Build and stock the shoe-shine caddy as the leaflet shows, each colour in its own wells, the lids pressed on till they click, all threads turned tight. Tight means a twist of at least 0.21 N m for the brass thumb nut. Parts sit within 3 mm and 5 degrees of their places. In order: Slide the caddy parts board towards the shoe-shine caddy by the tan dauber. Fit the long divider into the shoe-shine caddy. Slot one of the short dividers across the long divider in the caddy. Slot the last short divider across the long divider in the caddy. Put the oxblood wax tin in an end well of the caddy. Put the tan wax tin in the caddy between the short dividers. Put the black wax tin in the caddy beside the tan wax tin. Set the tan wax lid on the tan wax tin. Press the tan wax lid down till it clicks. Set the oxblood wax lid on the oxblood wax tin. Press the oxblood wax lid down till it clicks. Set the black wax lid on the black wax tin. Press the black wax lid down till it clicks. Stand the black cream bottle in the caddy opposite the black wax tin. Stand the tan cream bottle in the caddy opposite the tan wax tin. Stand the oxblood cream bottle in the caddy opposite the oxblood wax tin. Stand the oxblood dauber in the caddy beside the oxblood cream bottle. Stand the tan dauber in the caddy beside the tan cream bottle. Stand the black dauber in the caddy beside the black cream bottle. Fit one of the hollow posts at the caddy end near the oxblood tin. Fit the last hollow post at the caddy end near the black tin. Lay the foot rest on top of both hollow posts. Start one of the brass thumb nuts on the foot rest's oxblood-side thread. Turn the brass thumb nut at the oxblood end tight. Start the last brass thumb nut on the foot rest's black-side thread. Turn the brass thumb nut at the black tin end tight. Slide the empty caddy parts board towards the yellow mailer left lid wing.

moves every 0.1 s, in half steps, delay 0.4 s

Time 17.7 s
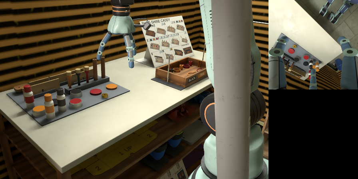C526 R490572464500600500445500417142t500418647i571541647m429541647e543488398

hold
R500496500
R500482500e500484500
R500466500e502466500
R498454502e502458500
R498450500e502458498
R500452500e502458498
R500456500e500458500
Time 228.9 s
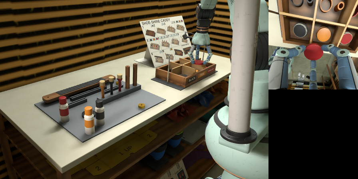C526 R588605559501600500590499543052t500467646i530517646m470517647e585485494

R534522570502532498500
R525534556500528500500
R519540539500522500500
R510540520502516498500
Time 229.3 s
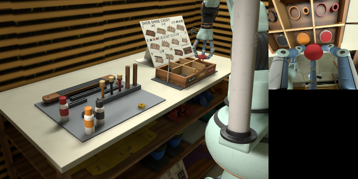C526 R599604579501600499599499514052t500467646i530517646m470517647e590495504

R505532507
R502522502502502500500
hold
R500504500
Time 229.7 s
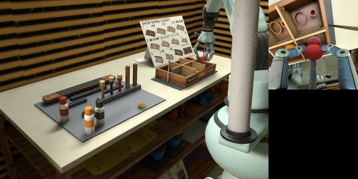C526 R604611590501600499600499495052t500467646i530517646m470517647e594508513

hold
hold
hold
hold
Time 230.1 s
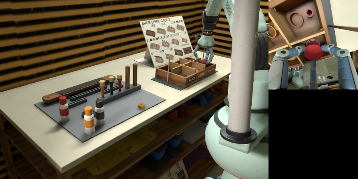C526 R605615591501600500600499492052t500467646i530517646m470517647e594511515

R498500500i493495499m509497498
R498502500
hold
R498504500
R498506500i491496497m507495498
R500510500
R500512500
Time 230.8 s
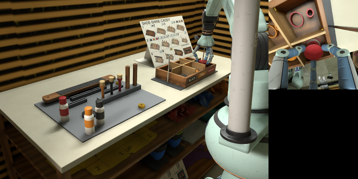C526 R604616591501600500600499492052t500467646i531517647m471518647e594511515

R500510500
R500510500
R500510500
R500506500
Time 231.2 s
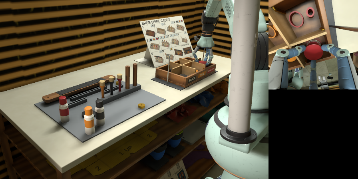C526 R604617591501600500600499492052t500467646i530517647m471517647e594511515

Rt500504499i494497498m506496498
Rt500501500i498499500m502499500
Rt500499500i501501500m499501500
Rt500497500i503502500m497502500
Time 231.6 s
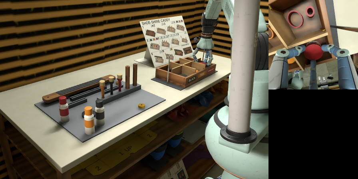C526 R604620591501600500600499492052t500467646i530517647m471517647e594513516

Rt500497500
hold
Rm498501500
hold
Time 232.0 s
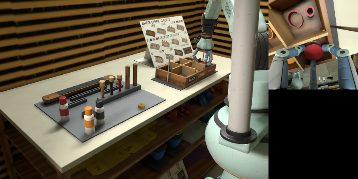C526 R604620591501600500600499492054t500466647i531518647m470518647e594513516

hold
Rm498502500
Rm497502500
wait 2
Rt500512500i490494500m509495501
R502502500
Rt500512500i489494500m510494500
Rt500508500i489494500m511493500
Ri494496500m505497500
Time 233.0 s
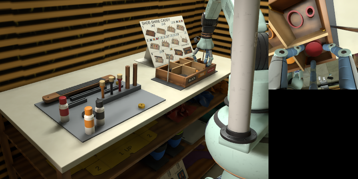C526 R604620591501600500600499492059t500463647i533519647m468519646e594513516

Rt500505500i495497500m505497500
Rt500503499i496498498m504498498
Rt500508497i489494495m511494495
Rt500503499i495498498m504497498
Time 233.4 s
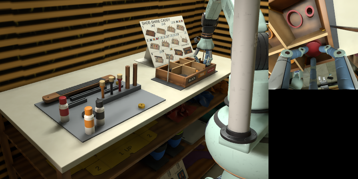C526 R604620591501600500600499492033t500477647i522513647m478513647e594513516

Rt500507497i492495496m508495496
Rt500497502i505502503m496502503
R500502500i505502503
Ri505503503
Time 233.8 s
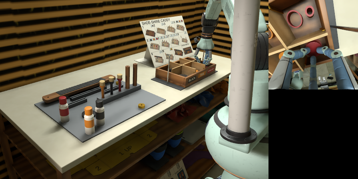C526 R604620591501600500600499492019t500483646i515509645m485509645e594513516

R500502500
hold
R500502500
R502502500
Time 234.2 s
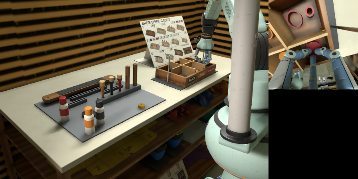C526 R604620591501600500600499492015t500484646i514507645m487507646e594513516

hold
R500502500
R500502500
hold
R502502502
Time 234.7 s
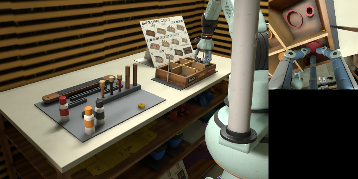C526 R604620591501600500600499492019t500482647i515509646m485509647e594513516

hold
hold
R500500500
hold
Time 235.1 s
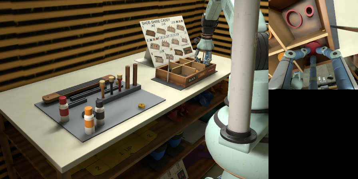C526 R604621591501600500600499492019t500482647i515509646m485509647e594513516

hold
R500504500
R500508500
R500512500
R500518500
R500522500t500499500
R500524500
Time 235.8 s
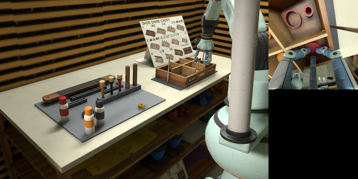C526 R605621591501600500600499492019t500482647i515509646m485509647e595514517

R500524500i501500501
hold
Rt500501500i498499499m502499499
Rt500504498i494496497m506496497
